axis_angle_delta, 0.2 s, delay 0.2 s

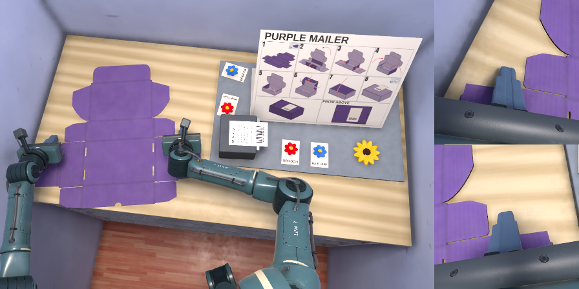R 582 -215 16, 67 -25 -70, -35 -94 0, 0. L 721 172 16, 66 -23 -71, -35 -94 -1, 0. Base. Camera 193 -166 1026, 29 -12 -95, -40 -91 -1

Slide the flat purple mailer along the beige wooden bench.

right position: -1.4 1.6 -0.3; rotation: 0.24 0.48 0.85 3.5
left position: -3.6 2.1 -0.3; rotation: 0.17 0.47 0.86 3.9
base: 0.0 0.0 0.0
